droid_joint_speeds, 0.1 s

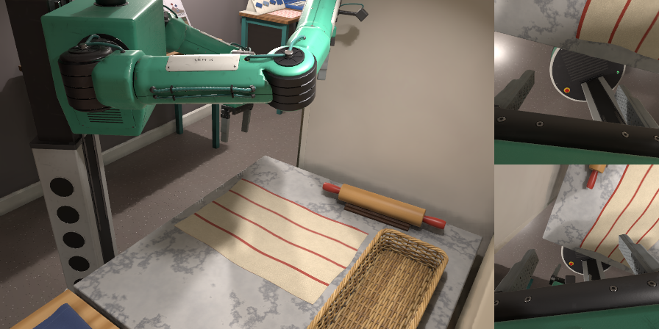R joints 94 10 -71 84 -88 110 -104, 577 34 372, 0 0 -100, 0 -100 0, 110. L joints 57 35 -70 134 74 -101 64, 356 83 147, -8 -12 -99, -47 -87 14, 110. Torso joints 664. Camera 399 -1082 726, 0 86 -51, 100 2 3

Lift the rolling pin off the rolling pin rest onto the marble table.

[0.01, 0.00, 0.00, 0.00, 0.01, 0.01, 0.00, 0.00, 0.33, -0.16, -0.46, 0.03, -0.10, 0.03, 0.13, 0.00, -0.006]
